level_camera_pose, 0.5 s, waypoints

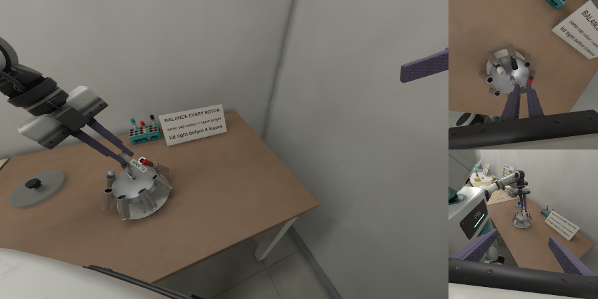R 249 58 162, -86 48 19, 26 8 96, 128. L -269 288 280, 30 95 13, 52 -27 81, 15. Base. Camera 473, 0 69 73, 100 0 0
R562515290414548519526508596128 L433572320530595513552473581015 B500500500

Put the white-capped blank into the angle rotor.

L434575321530595513553473580010
